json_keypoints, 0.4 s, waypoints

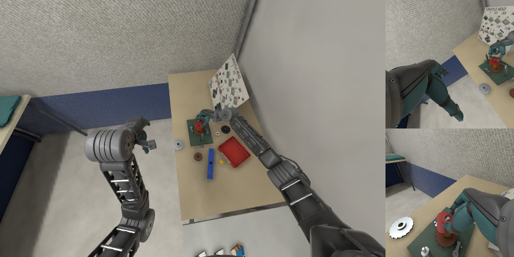R 623 -119 126, -15 45 -88, 95 33 1, 14, tips 15 25 124, 15 64 125, 7 44 67, -10 41 58. L 451 140 380, 0 0 -100, -100 0 0, 96, tips 15 12 123, 21 -106 124, 4 -106 125, -13 -107 122. Base. Head -9 63. Camera 222 -9 847, 45 -7 -89, -15 -99 0
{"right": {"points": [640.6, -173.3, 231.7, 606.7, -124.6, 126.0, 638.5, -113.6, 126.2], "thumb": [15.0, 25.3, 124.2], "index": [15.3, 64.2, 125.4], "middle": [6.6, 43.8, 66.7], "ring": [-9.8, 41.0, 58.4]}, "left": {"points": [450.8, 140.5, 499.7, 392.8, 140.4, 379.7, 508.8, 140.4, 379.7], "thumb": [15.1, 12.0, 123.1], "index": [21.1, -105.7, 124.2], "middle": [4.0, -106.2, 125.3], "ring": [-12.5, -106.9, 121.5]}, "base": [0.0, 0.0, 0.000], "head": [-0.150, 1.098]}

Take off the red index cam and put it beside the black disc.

{"right": {"points": [638.7, -183.5, 284.3, 612.0, -132.2, 178.6, 631.3, -125.9, 178.7], "thumb": [16.7, 42.6, 119.5], "index": [18.1, 46.2, 119.4], "middle": [6.6, 43.8, 63.2], "ring": [-9.8, 41.8, 56.8]}, "left": {"points": [450.7, 140.1, 499.6, 392.7, 140.1, 379.6, 508.7, 140.1, 379.6]}, "head": [-0.150, 1.097]}
